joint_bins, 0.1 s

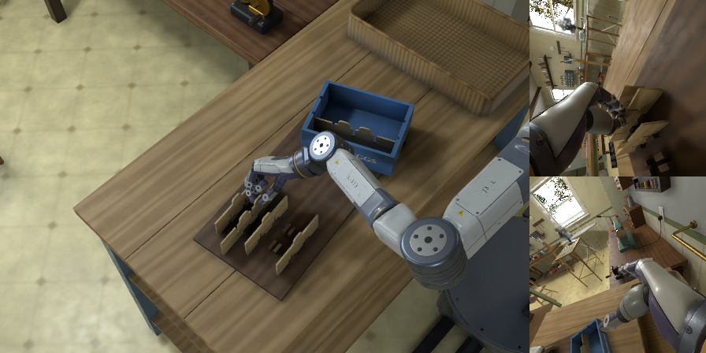R joints 65 39 -46 135 -141 82 -56, 507 -35 379, 33 82 -46, 92 -40 -4, 96, tips 15 -12 123, 21 106 124, 4 106 125, -13 107 122, -28 104 102. L joints 6 78 -24 105 18 -59 35, 500 581 72, 0 60 -80, -100 -7 -6, 1, tips 15 -38 125, 24 -54 126, 7 -55 126, -10 -40 66, -21 -39 60. Torso joints 690. Base. Camera -73 1066 1281, 42 -37 -83, -71 -70 -5

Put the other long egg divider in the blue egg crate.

128 128 128 128 128 128 128 255 128 128 128 128 128 128 128 128 128 128 128 128 128 128 128 129 131 130 131 132 126 127 2 129 123 126 127 130 127 128 127 127 128 128 128 128 128 127 128 128 128 128
